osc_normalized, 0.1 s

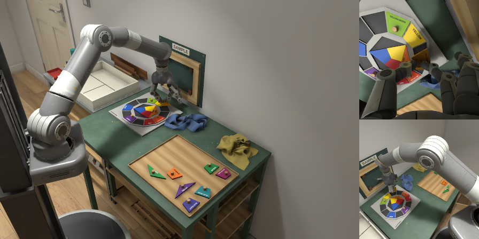R 614 366 90, 1 -1 -100, 95 -32 1, 8, tips 0 -18 175, 30 95 176, 0 14 177, -30 95 176. Camera 187 -997 1009, 29 75 -60, 94 -35 2

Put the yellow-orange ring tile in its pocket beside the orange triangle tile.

[0.003, 0.015, -0.053, 0.002, 0.001, -0.039, 1.00, 0.000, 0.000, 0.000, 0.000, 0.000, 0.000, 0.000, 0.000, 0.000, 0.000, 0.000, 0.000]
